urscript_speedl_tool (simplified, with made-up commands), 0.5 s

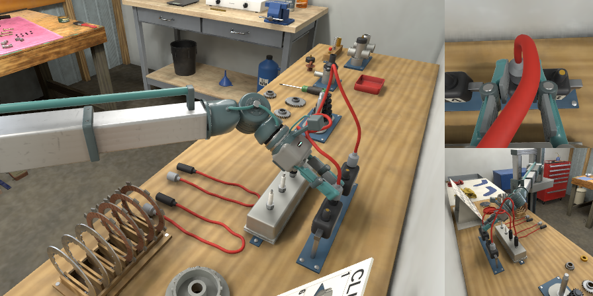R 230 452 499, 73 50 -46, -53 0 -85, 22. Base. Camera 1438, 0 58 82, 100 0 0

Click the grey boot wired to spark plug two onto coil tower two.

speedl(in_tool([-0.035, 0.000, 0.020, -0.01, 0.01, 0.01]), a=5)
rq_move(255)
set_base([0.000, 0.000, 0.000])
